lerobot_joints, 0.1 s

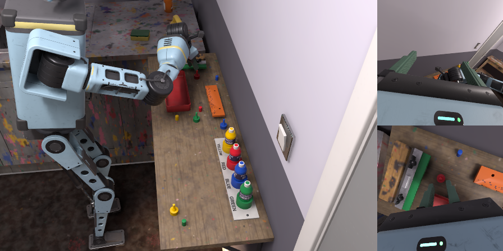R joints 75 4 -67 81 -136 87 41, 533 57 979, 36 16 -92, 43 -90 1, 29. L joints 85 75 -55 126 91 -25 -165, 473 210 1312, 68 -73 -11, -72 -68 13, 110. Torso joints 505. Base. Camera 178 -1293 1898, 18 72 -68, 97 -24 0
{"right_j1.pos": 74.5, "right_j2.pos": 3.6, "right_j3.pos": -67.3, "right_j4.pos": 80.7, "right_j5.pos": -135.8, "right_j6.pos": 87.2, "right_j7.pos": 41.0, "right_grip.pos": 27, "left_j1.pos": 85.2, "left_j2.pos": 75.3, "left_j3.pos": -55.3, "left_j4.pos": 125.7, "left_j5.pos": 90.7, "left_j6.pos": -24.6, "left_j7.pos": -164.8, "left_grip.pos": 100, "t1.pos": 504.8, "forward.pos": 0.0, "left.pos": 0.0, "turn_left.pos": 0.0}

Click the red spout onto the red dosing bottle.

{"right_j1.pos": 74.4, "right_j2.pos": 3.5, "right_j3.pos": -67.5, "right_j4.pos": 79.8, "right_j5.pos": -136.0, "right_j6.pos": 86.5, "right_j7.pos": 40.6, "right_grip.pos": 27, "left_j1.pos": 85.2, "left_j2.pos": 75.3, "left_j3.pos": -55.3, "left_j4.pos": 125.6, "left_j5.pos": 90.7, "left_j6.pos": -24.6, "left_j7.pos": -164.8, "left_grip.pos": 100, "t1.pos": 504.8, "forward.pos": 0.0, "left.pos": 0.0, "turn_left.pos": 0.0}
